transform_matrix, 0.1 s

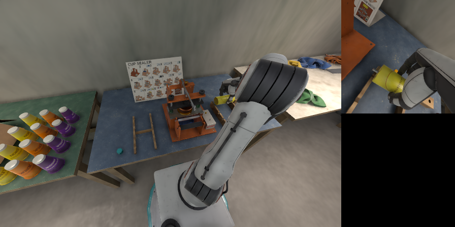R 505 -403 93, -14 0 -99, 99 -2 -14, 32, tips 21 30 176, 22 103 178, 9 63 90, -14 60 80, -31 59 73. Base. Head -15 50. Camera 15 135 658, 62 -16 -77, -26 -97 0
matrix: 0.019 0.990 -0.137 0.505 1.000 -0.019 0.003 -0.403 0.000 -0.137 -0.991 0.093; gripper: 0.032; thumb: 0.021 0.030 0.176; index: 0.022 0.103 0.178; middle: 0.009 0.063 0.090; ring: -0.014 0.060 0.080; little: -0.031 0.059 0.073
base: 0.000 0.000 0.000
head: -0.261 0.874

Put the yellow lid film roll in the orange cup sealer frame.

matrix: 0.019 0.985 -0.173 0.515 1.000 -0.019 0.004 -0.393 0.001 -0.173 -0.985 0.113; gripper: 0.017; thumb: 0.023 0.052 0.172; index: 0.025 0.081 0.173; middle: 0.009 0.064 0.089; ring: -0.015 0.062 0.079; little: -0.031 0.059 0.072
head: -0.259 0.873
